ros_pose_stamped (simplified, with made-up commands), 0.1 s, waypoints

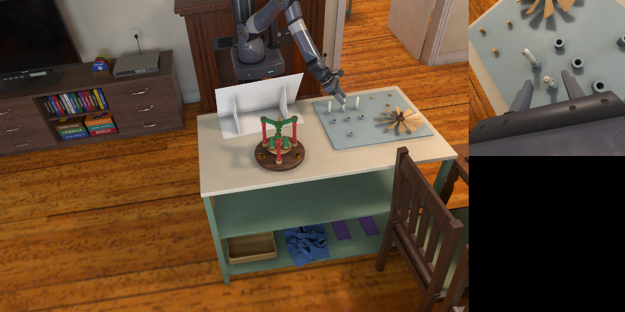R 510 392 87, 25 56 -79, 92 -40 1, 54. Base. Camera 1961 -197 1112, -75 1 -67, 11 99 -11
pose: {position: {x: 0.5095, y: 0.3922, z: 0.0874}, orientation: {x: -0.790, y: -0.518, z: -0.276, w: 0.176}}
gripper: {position: 0.0542}
base: {forward: 0.0000, left: 0.0000, turn_left: 0.000}

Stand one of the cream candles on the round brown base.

pose: {position: {x: 0.5120, y: 0.3987, z: 0.0688}, orientation: {x: -0.790, y: -0.517, z: -0.277, w: 0.177}}
gripper: {position: 0.0322}
base: {forward: 0.0000, left: 0.0001, turn_left: 0.000}
